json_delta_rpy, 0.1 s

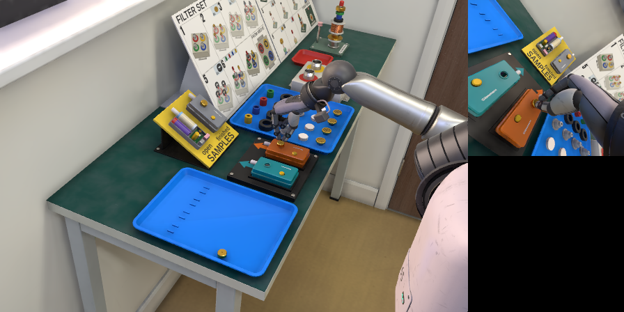R 357 -488 68, 2 0 -100, 98 -18 1, 0, tips 13 32 105, 14 46 106, 6 37 62, -8 34 55. Base. Camera 259 443 697, 17 -78 -60, -96 -26 6

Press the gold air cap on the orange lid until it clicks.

{"arm": {"position": {"x": 0.0, "y": -0.9, "z": -1.3}}}
